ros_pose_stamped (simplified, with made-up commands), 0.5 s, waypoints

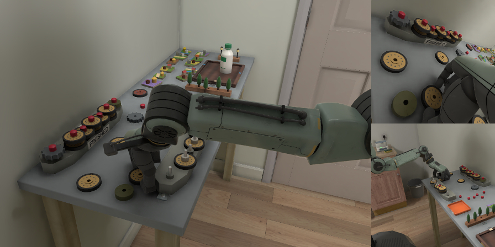R 571 184 739, 0 0 -100, 86 -50 0, 29, tips 22 23 130, 22 89 131, 8 52 83, -13 48 74. Base. Camera 185 562 1198, 50 -70 -51, -80 -59 3
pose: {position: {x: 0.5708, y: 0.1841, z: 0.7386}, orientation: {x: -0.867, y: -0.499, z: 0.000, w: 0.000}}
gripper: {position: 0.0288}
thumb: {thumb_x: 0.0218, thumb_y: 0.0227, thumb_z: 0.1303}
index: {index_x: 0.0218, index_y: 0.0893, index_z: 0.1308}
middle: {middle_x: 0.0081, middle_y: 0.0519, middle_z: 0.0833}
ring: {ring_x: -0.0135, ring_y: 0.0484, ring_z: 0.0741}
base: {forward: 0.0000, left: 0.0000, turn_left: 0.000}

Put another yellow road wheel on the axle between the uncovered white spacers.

pose: {position: {x: 0.5635, y: 0.1688, z: 0.7875}, orientation: {x: -0.856, y: -0.518, z: 0.001, w: 0.000}}
gripper: {position: 0.0140}
thumb: {thumb_x: 0.0218, thumb_y: 0.0269, thumb_z: 0.1296}
index: {index_x: 0.0226, index_y: 0.0843, index_z: 0.1294}
middle: {middle_x: 0.0082, middle_y: 0.0518, middle_z: 0.0773}
ring: {ring_x: -0.0135, ring_y: 0.0499, ring_z: 0.0697}
